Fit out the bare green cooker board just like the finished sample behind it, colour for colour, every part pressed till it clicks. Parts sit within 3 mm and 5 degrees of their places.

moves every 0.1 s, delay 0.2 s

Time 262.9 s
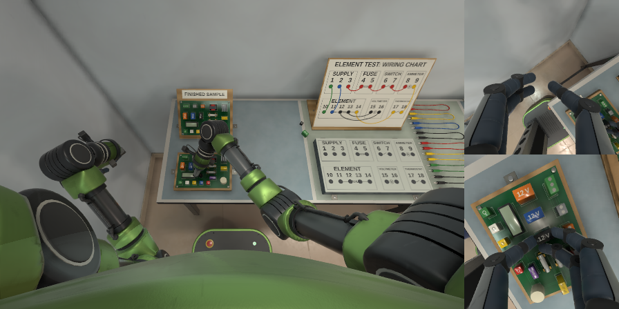C566 R463711333477597511533497594008t500486644i512522646m488500639e533648275 L397663316460591513564517575019t500519645i512482647m488482647e450654236 E500565

R501511500
R501512500
R501511499t500527485i500471489m500499500
R501512499
hold
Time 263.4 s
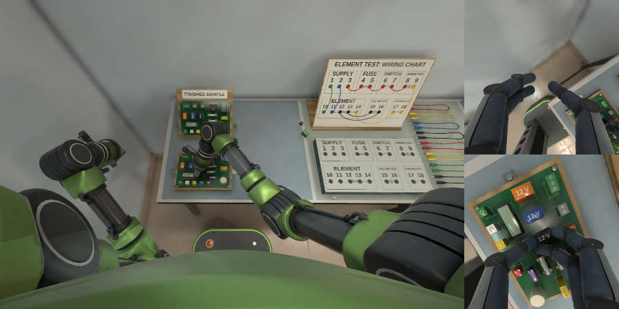C566 R463712334477597511533497594006t500486643i512522646m488497638e533648276 L396662316460591513564517575019t500519645i512482647m488482647e450654236 E500565

hold
R501505500t500519491i500476493
R501500499500500500500t500506498i500491499
R501499499t500499500i500500501m500501500
R501499500t500498500i500501500m500502500
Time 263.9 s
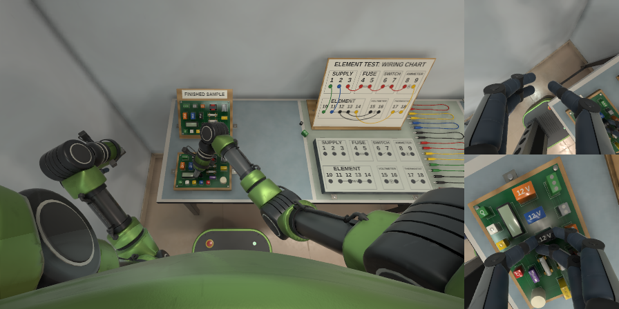C566 R462712334476596512533497594006t500488642i512524646m488497638e533648276 L396662316460591513564517575019t500519645i512482647m488482647e450654236 E500565

R501498500t500497500i500503499m500504500
R500495499t500497500i500504499m500505501
R500490499t500491501i500505499m500521505
R501483499t500490502i500503500m500521507
R508474498500502499500t500492502i500499500m500520506
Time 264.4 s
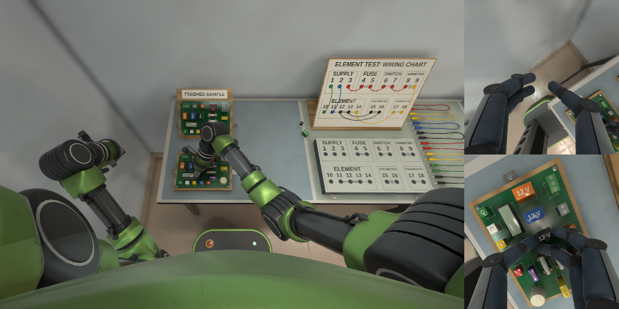C566 R463712333476596512533497594013t500483643i512527647m488500638e533649274 L397662316460591513564517575019t500519645i512482647m488482647e450654235 E500565

R516466497501505498500i500496500m500512504
R532461495502511497500
R548460493503516495500i500497500m500504501
R561463491503522494500
R568468490503525493500
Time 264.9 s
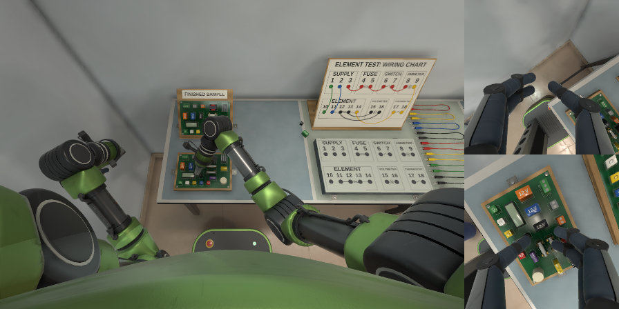C566 R468699332479597514539495592034t500474645i512527646m488523646e537650270 L397663316460591513564517575019t500519645i512482647m488482647e450654235 E500565

R571473490503528493500
R573476490503530493500
R573478489503531494500
R574480489503532494500
R574481489503533495500
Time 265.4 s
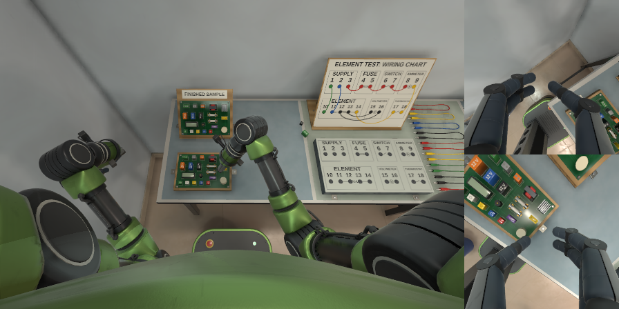C566 R498685329496597524570486570034t500474645i512525646m488525646e550654255 L396662316460591513564517575019t500519645i512482647m488482647e450654236 E500565

R574482489503533495500
R575483489503534496500
R575484490504535496500
R575484490504536496500
R575484490505536497500
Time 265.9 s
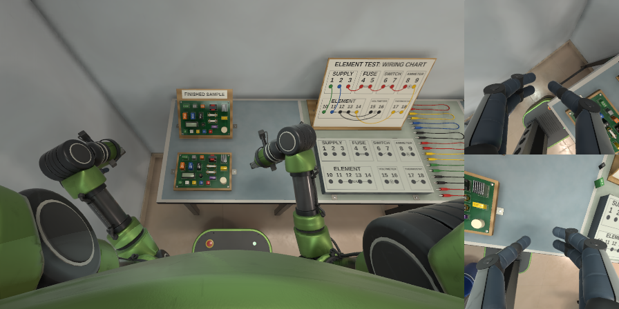C566 R532676325515596525594478527034t500474645i512525646m488525646e555654238 L396662316460591513564517575019t500519645i512482647m488482647e450654236 E500565

R575484491506536497500
R576484492506536498500
R576485492507536498500
R574485492508535498500
R566487493508531498500
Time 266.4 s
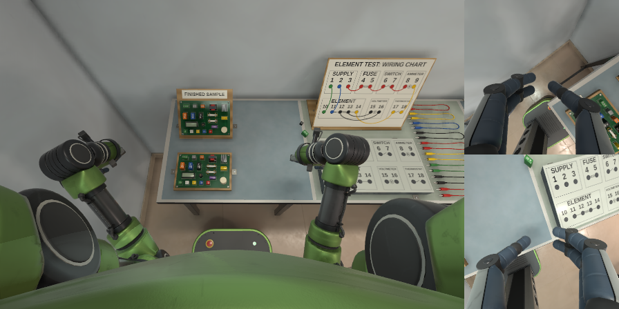C566 R566669322530593520593476471034t500474645i512525646m488525646e549653231 L396662316460591513564517575019t500519645i512482647m488482647e450654236 E500565

R555488494507526498500
R540492496505519499500
R527495497504512499500
R514497498502506499500
R506498499
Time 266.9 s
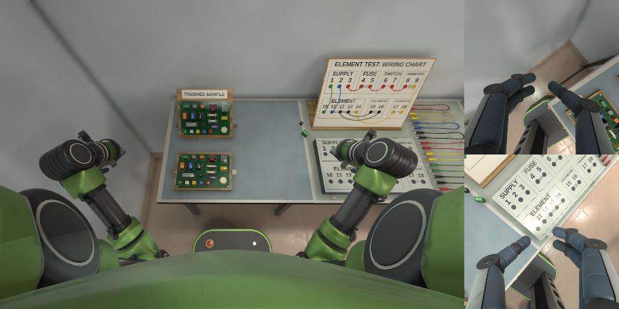C566 R593663319538591514570482431034t500474645i512525646m488525646e546654237 L396662316460591513564517575019t500519645i512482647m488482647e450654236 E500565

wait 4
R500500499
hold
R499500499
hold
hold
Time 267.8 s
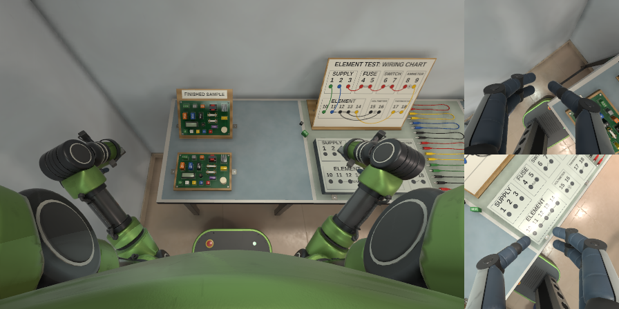C566 R597662319539591514567482427034t500474645i512525646m488525646e546654238 L396662316460591513564517575019t500519645i512482647m488482647e450654236 E500565

hold
hold
hold
hold
hold
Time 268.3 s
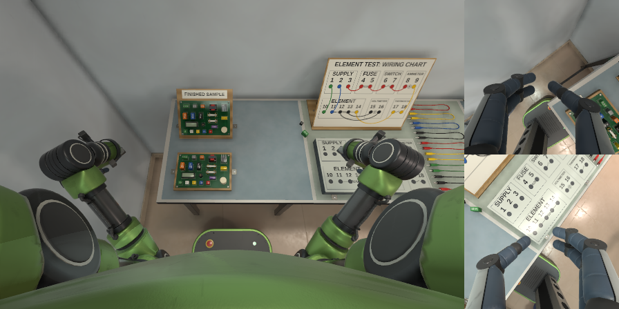C566 R597662319539591514567482427034t500474645i512525646m488525646e546654237 L396662316460591513564517575019t500519645i512482647m488482647e450654236 E500565

hold
hold
hold
